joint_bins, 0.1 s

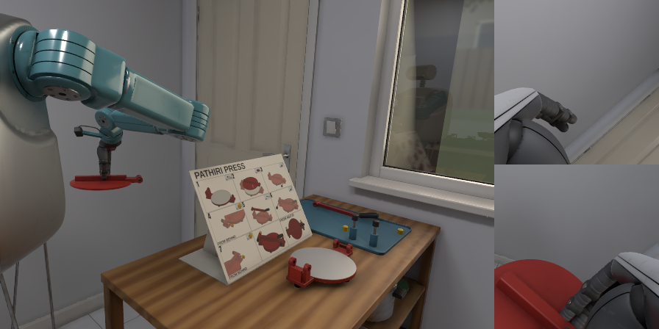R joints 67 39 -78 106 45 -62 50, 495 -107 196, -3 6 -100, 93 36 0, 8, tips 16 29 124, 22 51 126, 5 52 125. L joints -21 21 -1 131 69 -5 42, 409 187 333, 55 -82 17, -81 -57 -11, 96, tips 15 12 123, 21 -106 124, 4 -106 125. Torso joints 458. Base. Camera -550 -529 466, 98 -3 -21, -2 -100 4

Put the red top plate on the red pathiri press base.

128 127 128 127 128 128 128 0 128 128 128 128 128 128 128 128 128 128 129 128 127 129 129 128 255 128 128 128 128 128 128 128 128 128 128 111 115 132
